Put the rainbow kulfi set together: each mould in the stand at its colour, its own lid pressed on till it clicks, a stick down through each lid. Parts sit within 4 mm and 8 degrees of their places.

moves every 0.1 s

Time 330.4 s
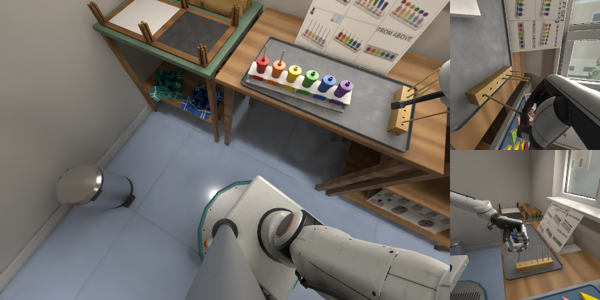C569 R666597317572563470539500592000t525555655i526575656m509563592r486560582l469558574e545524229

hold
hold
R501500498
R503502498
R503503498
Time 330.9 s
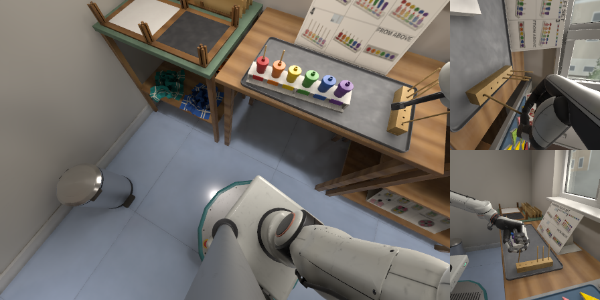C569 R666598317571563470539501592000t525555655i526575656m509563592r486560582l469558574e546524230

R503503498
R502502498
R502501499
R501500499
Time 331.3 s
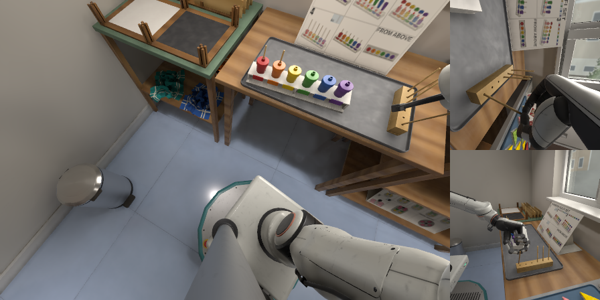C569 R667598316571563470539501592000t525555655i526575656m509563592r486560582l469558574e546524230

hold
hold
R500500499
R501502499
R503504500
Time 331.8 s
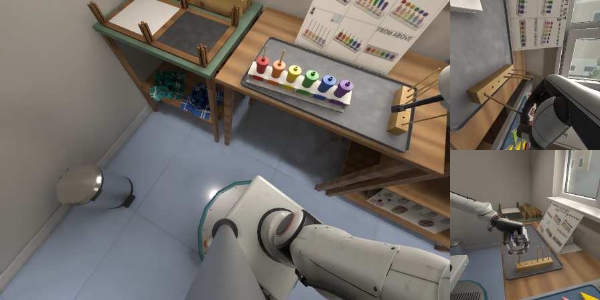C569 R668599316572563470539501592000t525555655i526575656m509563592r486560582l469558574e546524230

R505505501
R507505501
R507505501
R506504501
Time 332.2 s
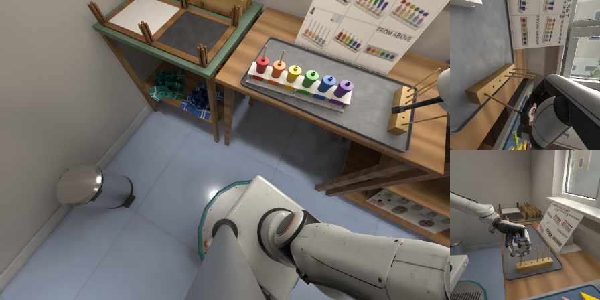C569 R671602317571563469539501592000t525555655i526575656m509563592r486560582l469558574e548524233

R505504501
R504503501
R503502500
hold
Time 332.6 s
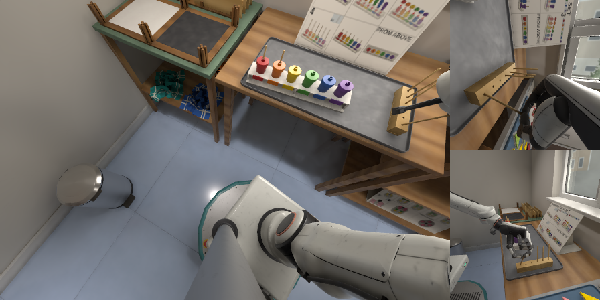C569 R672603317571563470539501592000t524555655i526575657m509563592r486560582l469558574e550524234

hold
hold
hold
hold
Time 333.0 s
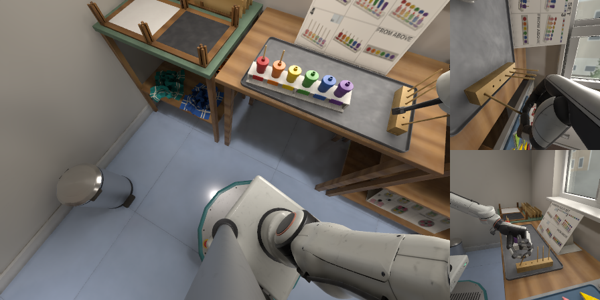C569 R672603317572563470539501592000t524555655i526575657m509563592r486560582l469558574e550524234

hold
R499500499500500499500
R496499500499500497500
R492498503498500495500
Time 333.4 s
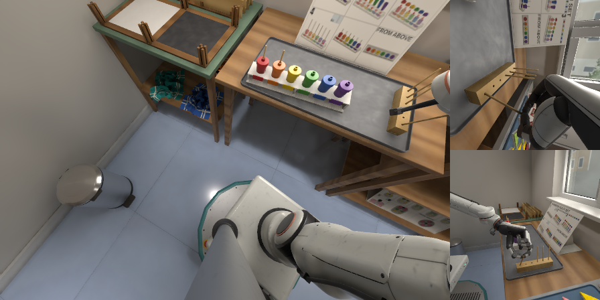C569 R671602318573561469539500592000t524555655i526575656m509563592r486560582l469558574e549524234

R489498504497500493500
R488498504497500493500
R488498505497500492500
R488499505497500492500
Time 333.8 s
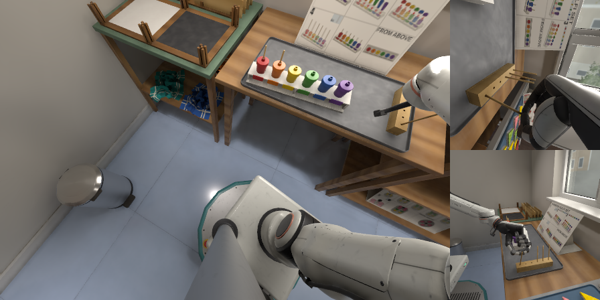C569 R667601320580551467539500592000t524555655i526575656m509563592r486560582l469558574e549524233

R487500505496500492500
R486502505496500492500
R487506505496500492500
R487508505496500492500
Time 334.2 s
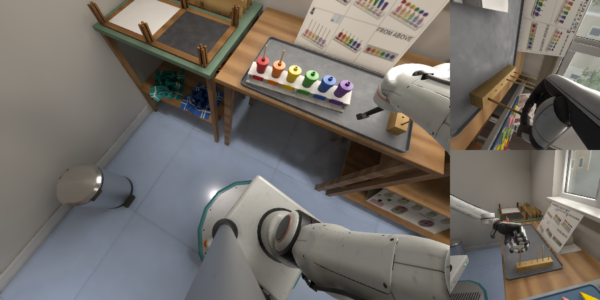C569 R662601322584541465538500592000t524555655i526575656m509563592r486560582l469558574e549524234

R490508504497500493500
R492508502498500495500
R495506501499500497500
R497505501
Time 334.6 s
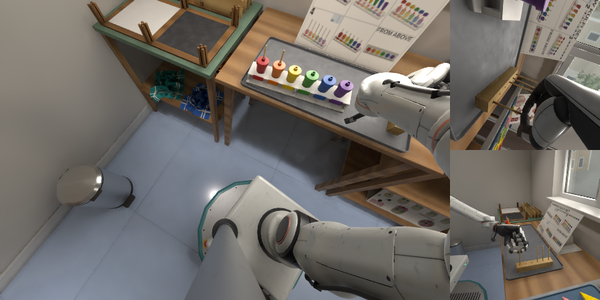C569 R659604323587533464538500592000t524555655i526575656m509563592r486560582l469558574e551524237

hold
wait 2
Rt501501500i501498499
R500500499t501500500i500500501
Rt500499500i500501500
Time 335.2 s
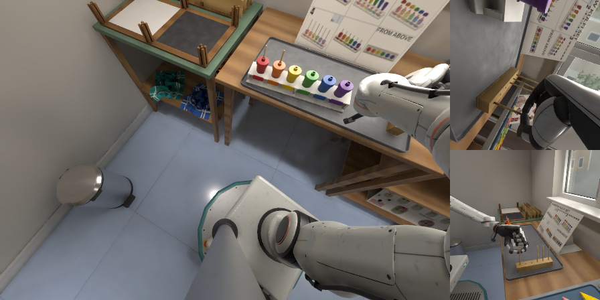C569 R658605323587533464538500592000t524555655i527575657m509563592r486560582l469558574e551524237

R500499499t500498500i500502500
Rt500496500i499505500m500500502r500499502l500499502
Rt500491500i498510500m500501505r500500504l500500504
Rt500491500i498511500m499501506r500499505l500499505
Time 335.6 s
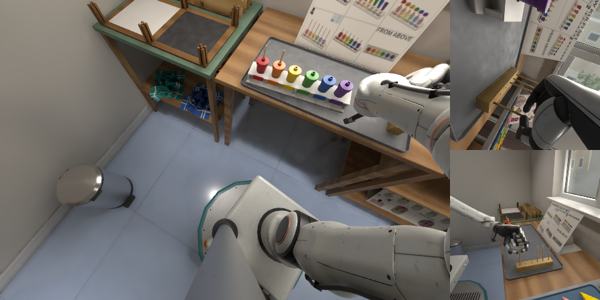C569 R658605323587533464538500592004t524548655i525583657m509564595r486559585l469558577e551524237

Rt500495500m499499509r499500505l500500504
Rt500498500m500498506r499500504
Rm500498506r500500503l500500502
Rm500500503r500500503l500500502
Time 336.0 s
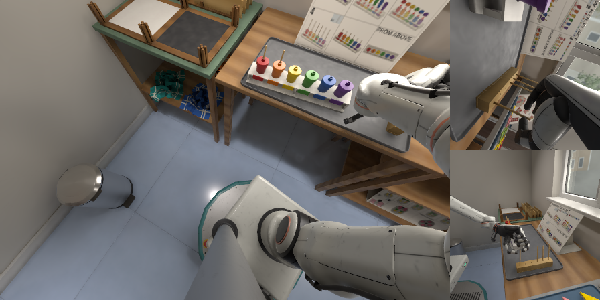C569 R658605323587533464538500592009t524544655i525589657m509561604r486559590l469557581e551524237

hold
Rr500499502l501499502
Rm500500501
Rr500499501
Rr500499501l501499501
R498498500r500499501
R495496501
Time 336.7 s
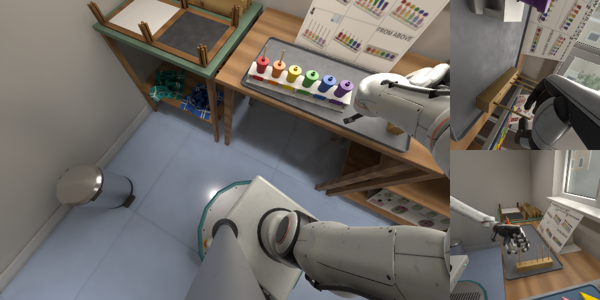C569 R658605323587533464538500592009t524544655i525589657m509561605r486557593l470556584e551524237

R490491504
R484485507
R480482508
R479481508
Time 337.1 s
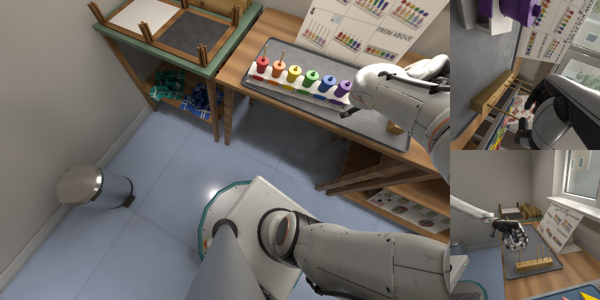C569 R652599326587533464538500593009t524544655i525589657m509561605r486557594l470555584e549524234

R484486506
hold
hold
R501500499
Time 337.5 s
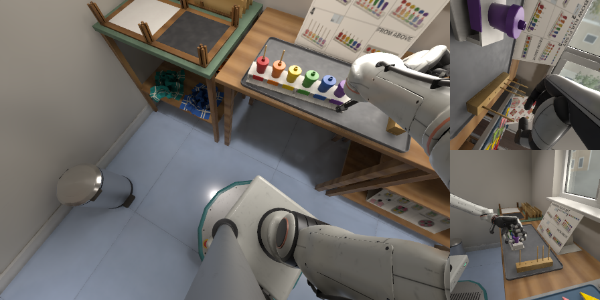C569 R648596328587533464538500592009t524544655i525589657m509561605r486557594l470555584e549524233

hold
hold
R500498499
R501497499
R501496499
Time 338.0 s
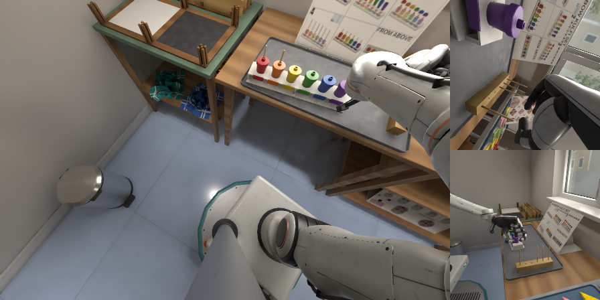C569 R648595328587533464538500592009t524544655i525589657m509561605r486557594l470555584e548524232

R502496498501500501500
R502495497502501504500
R503494497504501507500
R504494497506501509500
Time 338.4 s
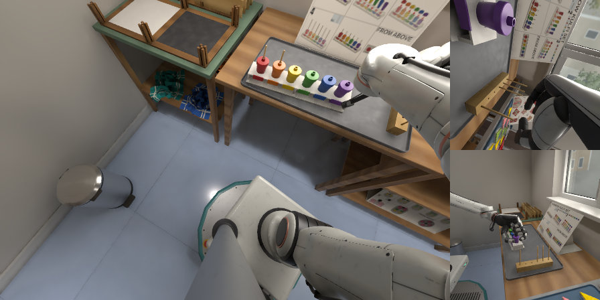C569 R649593327584540464539499592009t524544655i525589657m509561605r486557594l470555584e548524230

R505494496508502510500
R506495496508502511500
R506494496509502512500
R507495495510502514500
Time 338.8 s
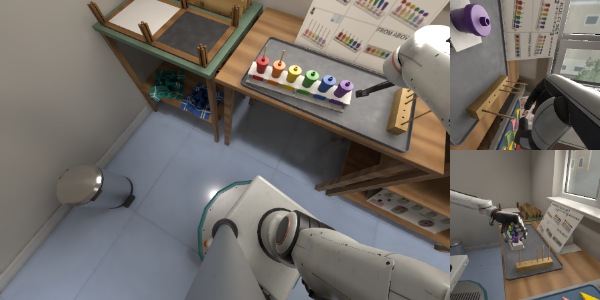C569 R650593326576556467542496590009t524544655i525589657m509561605r486557594l470555584e546524227

R508495494510502515500
R509495494510502515500
R508495494511503515500
R508496494512503515500
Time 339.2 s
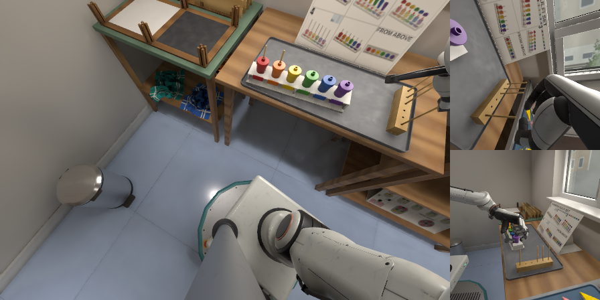C569 R653592324558578476548492587009t524544655i525589657m509561605r486557594l470555584e544524226

R509497494511503515500
R509498494511503516500
R508499494511503516500
R507499494511503515500
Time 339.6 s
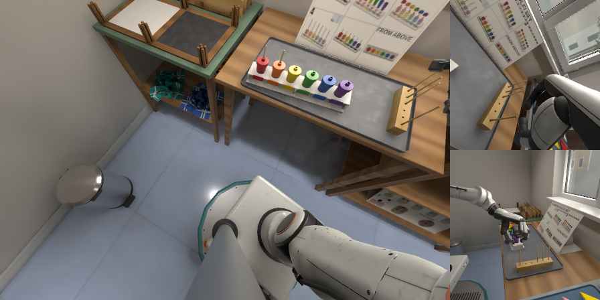C569 R656592322537592487553490584009t524544655i525589657m509561605r486557594l470555584e544524228

R506500495510502514500
R506502495509502513500
R506502495509503512500
R504502496508502511500
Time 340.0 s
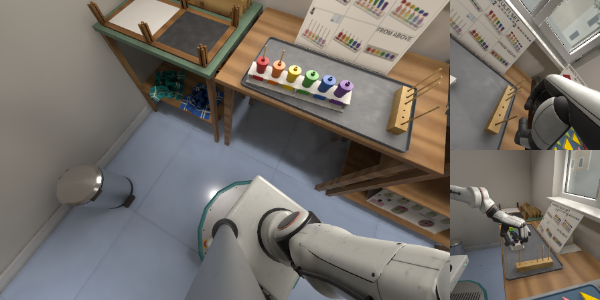C569 R657594321518598500558490581009t524544655i525589657m509561605r486557594l470555584e546524231

R503503497507502510500
R503504498506502509500
R502503498505501507500
R501502499503501504500
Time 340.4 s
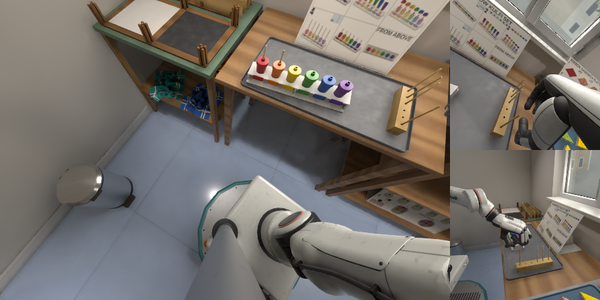C569 R657595321506600507560490579009t524544655i525589657m509561605r486557594l470555584e549524233

R500500499
hold
hold
R501506504t500503500i500497500
R502514507t500502499i500498499
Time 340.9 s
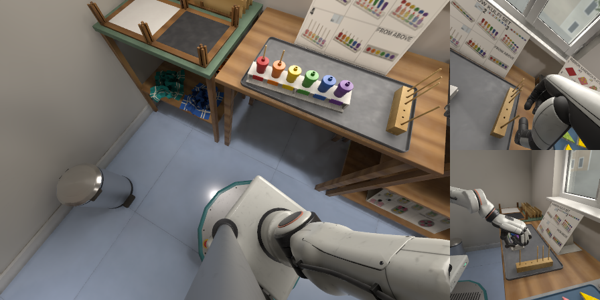C569 R658596321506600508561490579008t524545655i525589657m509561605r486557594l470555584e550524234

R501519505t501506498i501493497m500500497r500500497l500500498
R500518501t500499500i500499500m500501500r500500501l500500501
R500516499t501503499i501496499m500500499r500500499l500500499
R500513499t500499501i500500501m500500502r500500502l501500501
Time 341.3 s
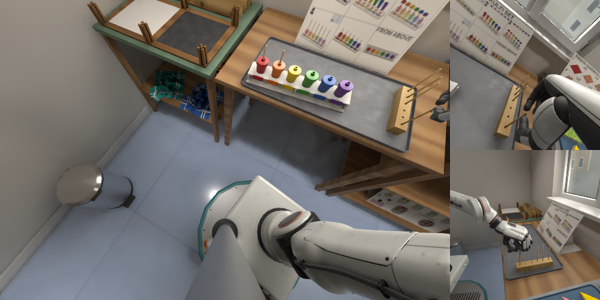C569 R658604323506600508561490579004t525548654i525585656m509562604r486557593l469555584e552524235

R500509499t500501499i500497499m500500501r500501500
R500506499t500505498i501494498m500500497r500501497l501501497
Rt500500501i500501501m500500501r500500501l500500501
Rr500499501l500500501
